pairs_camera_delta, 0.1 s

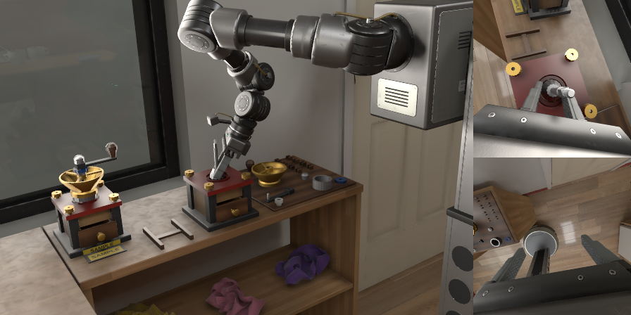R 546 -351 1756, 5 94 35, 85 -22 47, 110. L -52 39 1471, -46 84 28, -6 -34 94, 38. Base. Camera 674, -5 -94 -35

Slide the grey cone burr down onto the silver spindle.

R: position x=+0 y=+0 z=+0 | L: position x=+0 y=+0 z=+0 grip=+10 | base forward=+0 left=+0 turn_left=+0.0
